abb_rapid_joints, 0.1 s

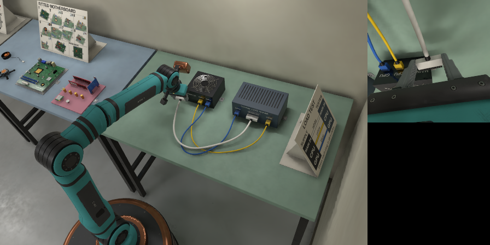R joints -18 -1 108 6 55 -19, 669 218 81, 26 18 -95, -55 83 1, 53. Base. Camera 200 -759 1227, 27 57 -78, 80 -58 -15
MoveAbsJ [-17.9,-0.6,107.9,6.4,55.0,-18.5], vmax, fine, tool0;
g_MoveTo 53.0;
Set_base [0.0,0.0,0.0];

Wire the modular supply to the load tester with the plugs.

MoveAbsJ [-16.6,0.9,108.7,3.3,52.6,-10.7], vmax, fine, tool0;
g_MoveTo 43.4;
